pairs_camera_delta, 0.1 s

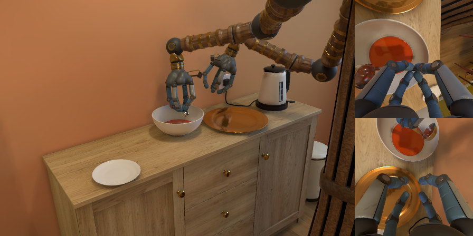R 181 -151 1708, -40 86 32, 7 -32 95, 46, tips 0 -33 179, 33 0 179, 0 33 179, -33 0 179. L 22 -44 1567, 11 99 11, 91 -6 -42, 11, tips 0 15 176, 16 2 177, -1 -16 176, -15 -3 176. Camera 1526, -3 -92 -40

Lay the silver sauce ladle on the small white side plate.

R: position x=+0 y=+0 z=+0 grip=+1 thumb thumb_x=+0 thumb_y=+0 thumb_z=+0 index index_x=+0 index_y=+0 index_z=+0 middle middle_x=+0 middle_y=+0 middle_z=+0 ring ring_x=+0 ring_y=+0 ring_z=+0 | L: position x=-1 y=-12 z=-6 rotation rx=+6.0 ry=+0.2 rz=+1.0 grip=-11 thumb thumb_x=+0 thumb_y=-4 thumb_z=-2 index index_x=-8 index_y=-2 index_z=-4 middle middle_x=+1 middle_y=+7 middle_z=-4 ring ring_x=+8 ring_y=+3 ring_z=-4
